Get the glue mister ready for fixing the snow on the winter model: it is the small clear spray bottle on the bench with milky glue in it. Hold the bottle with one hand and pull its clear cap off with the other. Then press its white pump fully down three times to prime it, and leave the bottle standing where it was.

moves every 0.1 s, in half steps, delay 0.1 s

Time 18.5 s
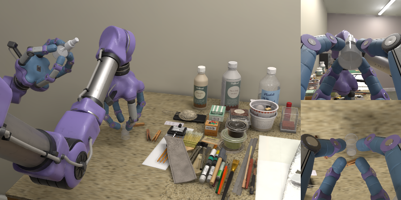C525 R479631499502599512448491585031t500475679i525500679m500526678r475500678 L434576503575443467435442451033t500525678i527500678m500473679r474500678

R491424495516490517500t500505500i495500500m500496500r504500500
R489424494520486522500t500505500i495500500m500495500r504500500
R488424496522484523500t500505500i495500500r504500500
R487424495521484525500t500506500i495500500m500495500r505500500
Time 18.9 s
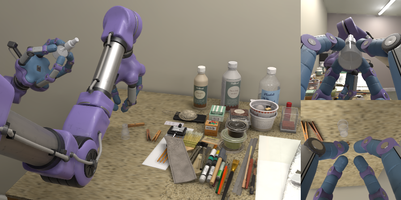C525 R477615498489597524445475579018t500482679i519500679m500520679r480500679 L434576503575443467435442451033t500525678i527500678m500473679r474500678

R488424493521486525500t500506500i494500500m500495500r505500500
R486426492522486526500t500506500i494500500m500495500r505500500
R483424493522486526500t500506500i494500500m500495500r505500500
R479422493517484527500t500506499i494499499m500495500r505500500
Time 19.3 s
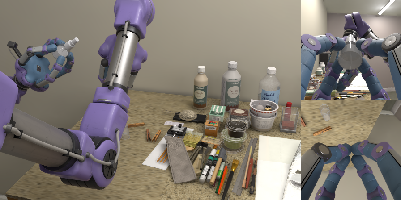C525 R474599497471588536443453568006t500489680i513501680m500515679r485500679 L434576503575443467435442451033t500525678i527500678m500473679r474500678

R474420493511484531500i493499499m500494500r506500500
R471418491508484532500m500493499r507499499
R467416489505484532500i494499497m500496498r504499498
R465414490505484532500t500507496i490499494m500492495r508500495
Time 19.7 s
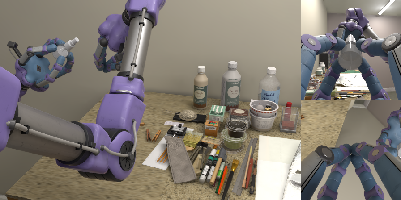C525 R467581496449577539447437557002t500490681i512501682m500512681r487500681 L434576503575443467435442451033t500525678i527500678m500473679r474500678

R465418490505484532500r508500495
R468426492504486530500i491500495
R474436493503488524500
R482454495502490517500t500506497i492500496
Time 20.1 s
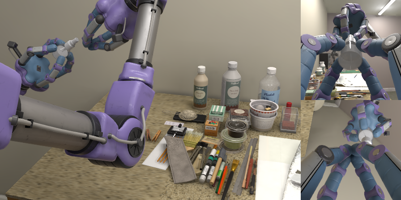C525 R459564494431563535457425550001t500491680i511501681m500511680r488501680 L434576503575443467435442451033t500525678i527500678m500473679r474500678

R487472495503494511500r507500496
R494486499t500505497 Li469502482m502532481
R498496499501500503500m500493496
R500500500
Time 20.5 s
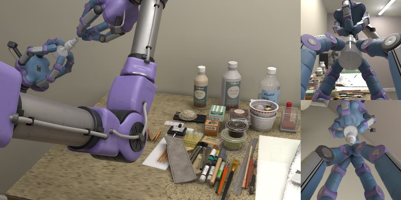C525 R457559493425558533460421547001t500491680i511501681m500511680r488501680 L434576503575443467435442451033t500526678i527500678m500473679r474500678

Ri493501496
hold
R495506502t500505497r506501497
R491510504m499494497
R483514507
